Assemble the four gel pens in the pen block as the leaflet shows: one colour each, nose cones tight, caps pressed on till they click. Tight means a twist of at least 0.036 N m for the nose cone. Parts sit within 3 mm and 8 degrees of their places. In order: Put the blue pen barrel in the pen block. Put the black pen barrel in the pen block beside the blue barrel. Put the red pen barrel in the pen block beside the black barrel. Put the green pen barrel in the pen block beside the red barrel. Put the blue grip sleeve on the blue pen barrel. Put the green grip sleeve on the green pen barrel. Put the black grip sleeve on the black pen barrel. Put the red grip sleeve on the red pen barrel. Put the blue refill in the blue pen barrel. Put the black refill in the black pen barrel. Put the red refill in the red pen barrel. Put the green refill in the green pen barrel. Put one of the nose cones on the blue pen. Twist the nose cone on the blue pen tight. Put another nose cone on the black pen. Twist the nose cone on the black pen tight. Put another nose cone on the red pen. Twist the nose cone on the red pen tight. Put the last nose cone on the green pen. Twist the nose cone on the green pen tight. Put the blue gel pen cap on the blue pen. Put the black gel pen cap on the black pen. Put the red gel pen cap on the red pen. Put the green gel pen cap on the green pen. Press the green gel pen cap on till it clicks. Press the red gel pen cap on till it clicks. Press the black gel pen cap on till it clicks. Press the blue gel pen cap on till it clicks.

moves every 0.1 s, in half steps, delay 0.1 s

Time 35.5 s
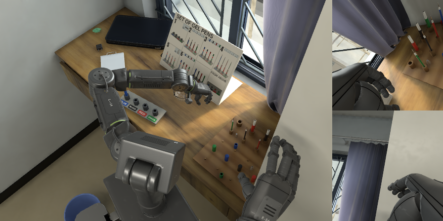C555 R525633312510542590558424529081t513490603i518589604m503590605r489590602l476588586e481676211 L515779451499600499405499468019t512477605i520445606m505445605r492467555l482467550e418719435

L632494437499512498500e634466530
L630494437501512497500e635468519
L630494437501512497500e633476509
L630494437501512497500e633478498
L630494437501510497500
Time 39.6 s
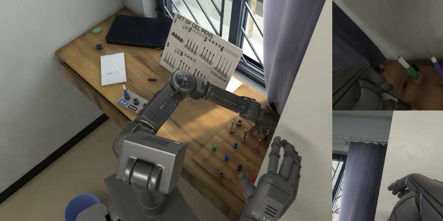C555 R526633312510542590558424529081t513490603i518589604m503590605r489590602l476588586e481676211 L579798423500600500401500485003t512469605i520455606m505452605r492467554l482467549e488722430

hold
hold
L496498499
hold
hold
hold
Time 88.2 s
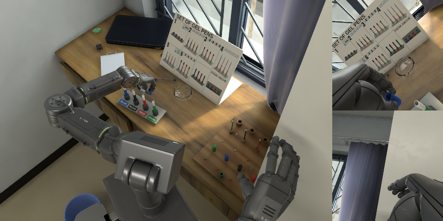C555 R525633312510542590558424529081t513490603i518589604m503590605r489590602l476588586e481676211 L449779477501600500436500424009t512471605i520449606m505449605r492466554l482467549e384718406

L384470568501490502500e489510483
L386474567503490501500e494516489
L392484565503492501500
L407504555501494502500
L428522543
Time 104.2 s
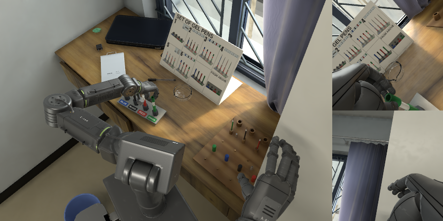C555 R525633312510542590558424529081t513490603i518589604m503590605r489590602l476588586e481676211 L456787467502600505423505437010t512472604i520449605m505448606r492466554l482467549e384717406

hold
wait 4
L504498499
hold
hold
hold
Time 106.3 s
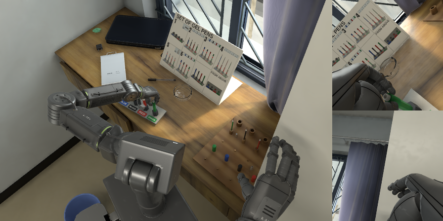C555 R525633312510542590558424529081t513490603i518589604m503590605r489590602l476588586e481676211 L456795467502600505423504437012t512473604i520448605m505447606r492466554l482467549e386718409

Lt500502500i500497500m500497500
Lt500503500i500497500m500497500
Lt500505500i500495500m500495500
Lm500497500r500500501l500500501
hold
hold
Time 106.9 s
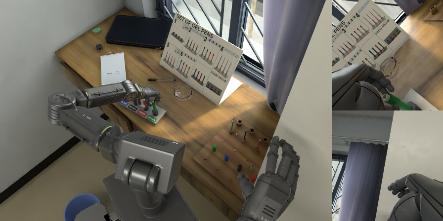C555 R525633312510542590558424529081t513490603i518589604m503590605r489590602l476588586e481676211 L456795467502600505423504437022t512478604i520443605m505443606r492466555l482467550e386718409

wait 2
L500480500e495502493
L504460499
L515440495
L531434486
L563442473498500501500
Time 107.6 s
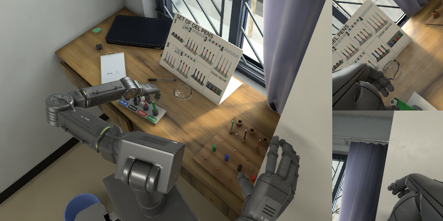C555 R525633312510542590558424529081t513490603i518589604m503590605r489590602l476588586e481676211 L458787467502600505423505437023t512478604i520443605m505443606r492466555l482467550e385718407

L594456461496500499500e524508530
L619474452493500498500e540520551
L630486448490500497500
L634494447490502495500
L633496445488502496500
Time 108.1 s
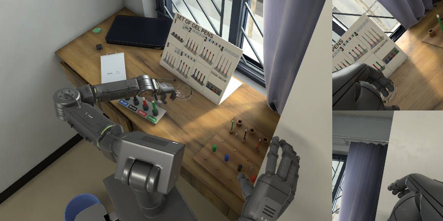C555 R525633312510542590558424529081t513490603i518589604m503590605r489590602l476588586e481676211 L481781457503600500423502436023t512478604i520443605m505443606r492466555l482467550e393720418

L631496446488502496500
L633496445488500496500
L633496445490500495500
L633498445490502495500
L631498446490502497500
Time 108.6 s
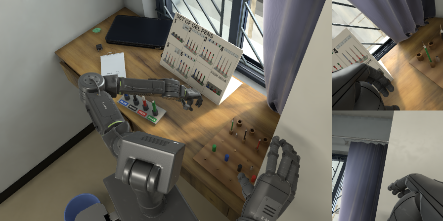C555 R525633312510542590558424529081t513490603i518589604m503590605r489590602l476588586e481676211 L506781447505600492423499437023t512478604i520443605m505443606r492466555l482467550e410720431

L631498446488502496500
L631496444488500496500e633492539
L631496444488500496500e636490527
L631496446490500495500
L631496446490502495500
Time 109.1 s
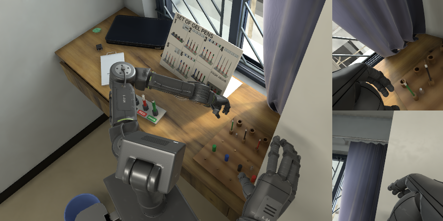C555 R526633312510542590558424529081t513490603i518589604m503590605r489590602l476588586e481676211 L536781435507598483422495438023t512478604i520442605m505443606r492466555l482467550e442718441

L631496446490502495500
L631496444490502495500
L629498445488500496500
L629496445488500496500e625504469
L629498446488500496500e628504460
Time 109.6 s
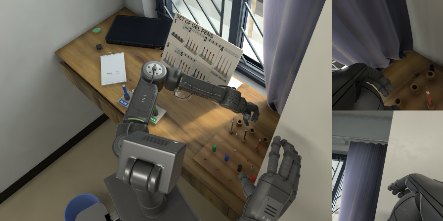C555 R526633312510542590558424529081t513490603i518589604m503590605r489590602l476588586e481676211 L564781423509596474421491439023t512478604i520442605m505443606r492466555l482467550e470719438

L629496446490502495500
L626500450490502495500
L621506452490500495500
L604524458492500495500
L587542464492500496500
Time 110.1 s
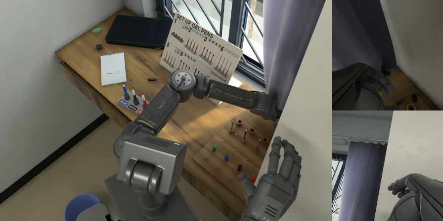C555 R526633312510542590558424529081t513490603i518589604m503590605r489590602l476588586e481676211 L591782413510594467421487441023t512478604i520442605m505443606r492466555l482467550e494723427

L563568475494500496500
L543588484495500498500e548556444
L523600494497500497500e532558452
L509600501497500497500
L499584503
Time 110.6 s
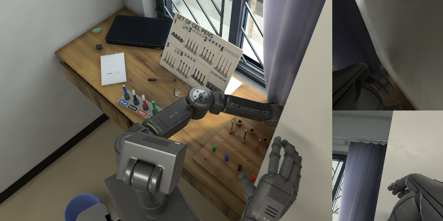C555 R526633312510542590558424529081t513490603i518589604m503590605r489590602l476588586e481676211 L601799408511592462420486442023t512478604i520442605m505443606r492466555l482467550e504734415

L496562506
L497534503
hold
L498504501
hold
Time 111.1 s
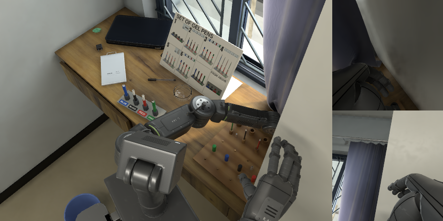C555 R526633312510542590558424529081t513490603i518589604m503590605r489590602l476588586e481676211 L601807409512592462420486441023t512478604i520442605m505443606r492466555l482467550e505739412

hold
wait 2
L496498499
L494498500
L492498501
hold
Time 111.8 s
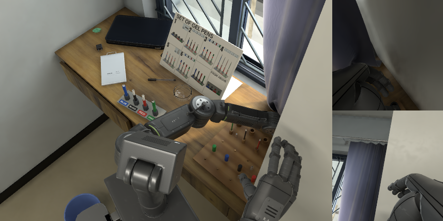C555 R526633312510542590558424529081t513490603i518589604m503590605r489590602l476588586e481676211 L600807409512592462420486441023t512478604i520442605m505443606r492466555l482467550e505739413

hold
hold
hold
L497508499
L495520498
L495532498
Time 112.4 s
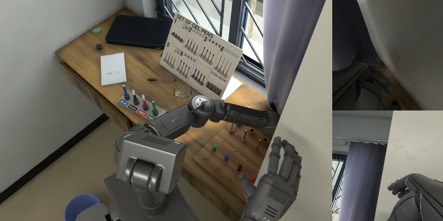C555 R526633312510542590558424529081t513490603i518589604m503590605r489590602l476588586e481676211 L600808409512592462420486441023t512478604i520442605m505443606r492466555l482467550e504739413

L495536498
L497532499
L496526499
hold
L497506499
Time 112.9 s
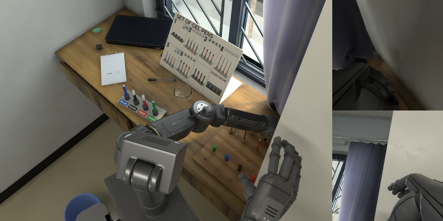C555 R526633312510542590558424529081t513490603i518589604m503590605r489590602l476588586e481676211 L599815409512592462420486441023t512478604i520442605m505443606r492466555l482467550e505744410

hold
Lt500497500i500503500m500504500
Lt500494500i500505500m500506500
Li500505500m500506499
Lt500495500i500505500m500506499
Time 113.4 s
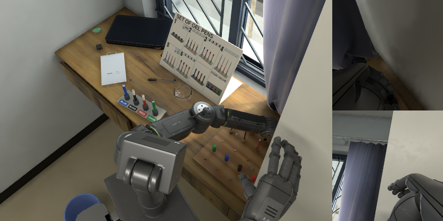C555 R526633312510542590558424529081t513490603i518589604m503590605r489590602l476588586e481676211 L599815409512592462420486441014t512474605i520447605m505448606r492466555l482467550e505744410

Lt500496500i500505500m500506500
Lt500501500i500506500m501500500
Lt500498499i500501499m500501499
Lt501497499i500500499
Lr500500499l501500499
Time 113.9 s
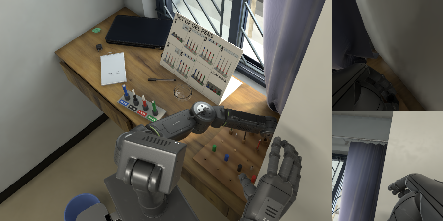C555 R526633312510542590558424529081t513490603i518589604m503590605r489590602l476588586e481676211 L599815409512592462420486441011t512474605i520450605m505450605r492466555l482467550e505744410

hold
hold
L498482501
L498462501
L498430501e493454532
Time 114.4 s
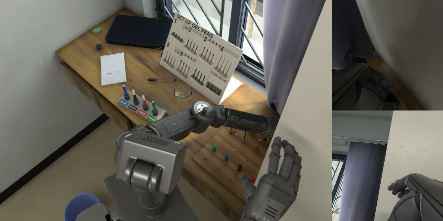C555 R526633312510542590558424529081t513490603i518589604m503590605r489590602l476588586e481676211 L600813409512592463420486441010t513473605i520449605m505450605r492466554l483467549e505743411

L496404499
L492384501
L488374502500498500500
L474378510
L457392518e453436551
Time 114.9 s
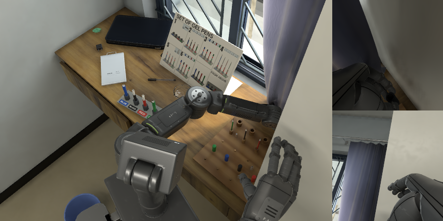C555 R526633312510542590558424529081t513490603i518589604m503590605r489590602l476588586e481676211 L598791409513592463421487441010t513473605i520449605m505450605r492466554l483467549e501729420

L434416528
L412438539500500500500
L392462548500498500500
L379478555
L372490557
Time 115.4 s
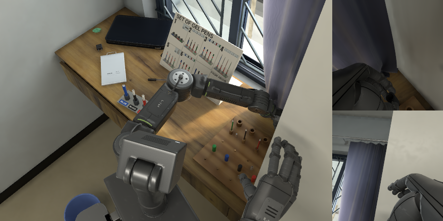C555 R526633312510542590558424529081t513490603i518589604m503590605r489590602l476588586e481675211 L583778416514592464421488440010t513473605i520449605m505450605r492466554l483467549e488722431

L370494558500500500500e370490547
L370496558500500500500e369490537
L369496556500498500500e367492527
L369494556e370492518
L369496556500498500500
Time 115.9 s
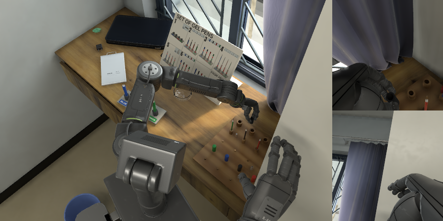C555 R526633312510542590558424529081t513490603i518589604m503590605r489590602l476588586e481676211 L554777429515592464422489438010t513473605i520449605m505450605r492466554l483467549e456719441

L370496558
L370496558
L370494558500500500500
L369494556500498500500
L369494556502498499500
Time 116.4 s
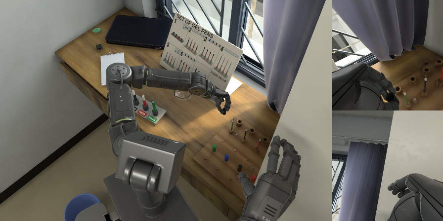C555 R526633312510542590558424529081t513490603i518589604m503590605r489590602l476588586e481676211 L530776440516592464422489438010t513473605i520449605m505450605r492466554l483467549e434719440

L370494558
L372496557
L372496557500498500500
L372494557e414502444
L374494557502498499500e420506444
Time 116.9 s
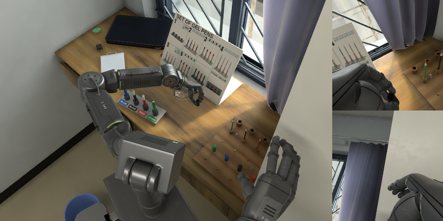C555 R525633312510542590558424529081t513490603i518589604m503590605r489590602l476588586e481676211 L501775454517592465423490436010t513473605i520449605m505450605r492466554l483467549e406719428

L373494555e431512446
L373494555e441512449
L374494557500498500500e448514451
L374494557
L376496556502498499500
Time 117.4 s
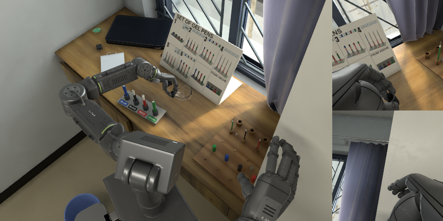C555 R525633312510542590558424529081t513490603i518589604m503590605r489590602l476588586e481675211 L474774466518592466424491435010t513473605i520449605m505450605r492466554l483467549e393721418

L376494556
L375494554
L376494556502498499500
L376500556
L379506555
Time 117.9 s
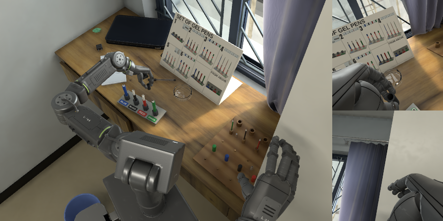C555 R525633312510542590558424529081t513490603i518589604m503590605r489590602l476588586e481675211 L447773478520592467425493434010t513473605i520449605m505450605r492466554l483467549e389724412

L398524546
L419538536
L453544522
L478540510
L494526502
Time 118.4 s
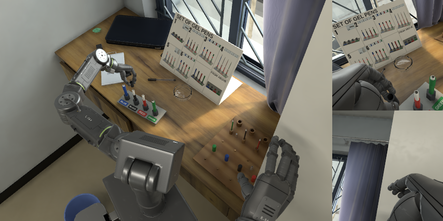C555 R525633312510542590558424529081t513490603i518589604m503590605r489590602l476588586e481675211 L432779485520592467425493434010t513473605i520449605m505450605r492466554l483467549e391726414

hold
hold
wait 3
L504500499
L508500497
hold
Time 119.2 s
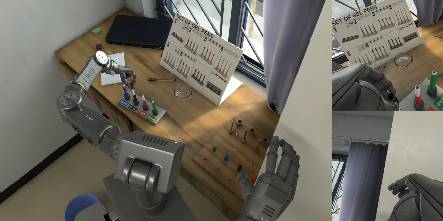C555 R525633312510542590558424529081t513490603i518589604m503590605r489590602l476588586e481675211 L431782486520593467425493434010t513473605i520449605m505450605r492466554l483467549e392726415

hold
hold
hold
L499506498506500506500
L500514500512500510500
L499520498512500510500
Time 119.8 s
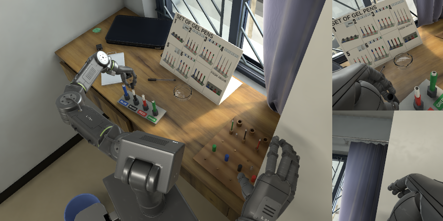C555 R525633312510542590558424529081t513490603i518589604m503590605r489590602l476588586e481675211 L432782486518593469425493434010t513473605i520449605m505450605r492466554l483467549e391726414

L499524498509500507500
L499524498
L502520499
L502514499
hold
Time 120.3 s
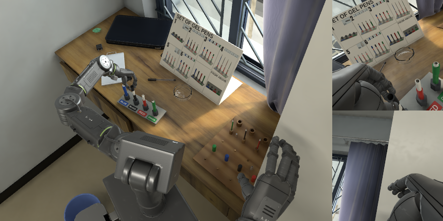C555 R525633312510542590558424529081t513490603i518589604m503590605r489590602l476588586e481675211 L431787486514595474425493434010t513473605i520449605m505450605r492466554l483467549e391727414

hold
hold
L501516497
L501532497
L502540499
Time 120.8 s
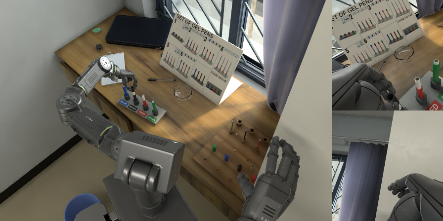C555 R525633312510542590558424529081t513490603i518589604m503590605r489590602l476588586e481676211 L431790486514595474425493434010t513473605i520449605m505450605r492466554l483467549e391728414

L502538499
L502524499
hold
hold
hold
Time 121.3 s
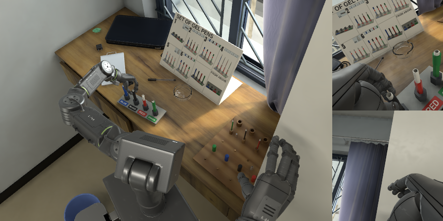C555 R525633312510542590558424529081t513490603i518589604m503590605r489590602l476588586e481675211 L431795486514595474425493434010t513473605i520449605m505450605r492466554l483467549e392729415

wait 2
Lt500499500
Lt499500500i500500501m500500501
Lt500501500i500499500m500499500
Lt500502500i500498500m500498500
Lt500503500i500497500m500497500
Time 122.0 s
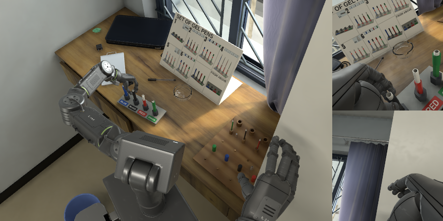C555 R525633312510542590558424529081t513490603i518589604m503590605r489590602l476588586e481675211 L431795486514595474425493434012t513474605i520449606m505450606r492466554l483467549e392729415

Lt500504500i500496500m500495500
Lt500504500i500495500m500495500r500500501
Ll500500501
Li500498500m500498500
hold
